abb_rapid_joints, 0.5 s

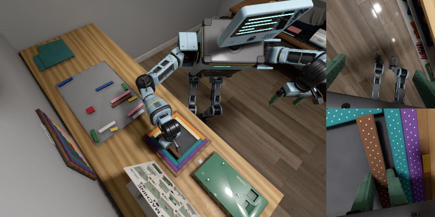R joints 112 50 -74 81 82 -95 -12, 595 -358 41, 1 2 -100, 66 -75 0, 21. L joints 156 37 -92 95 -61 105 -118, 479 183 295, 0 0 -100, 0 -100 0, 110. Torso joints 321. Base. Camera 925 -419 948, -53 3 -85, 2 100 3
T_ROB_R: MoveAbsJ [112.1,49.9,-74.1,81.2,82.5,-95.5,-11.6], vmax, fine, tool0;
T_ROB_R: g_MoveTo 20.7;
T_ROB_L: MoveAbsJ [156.3,36.8,-92.2,95.1,-61.1,105.0,-118.4], vmax, fine, tool0;
T_ROB_L: g_MoveTo 110.0;
Set_torso [320.6];
Set_base [0.0,0.0,0.0];

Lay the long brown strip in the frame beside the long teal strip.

T_ROB_R: MoveAbsJ [110.7,49.8,-74.4,81.1,81.7,-94.4,-11.9], vmax, fine, tool0;
T_ROB_R: g_MoveTo 12.8;
Set_base [0.0,-0.4,0.0];
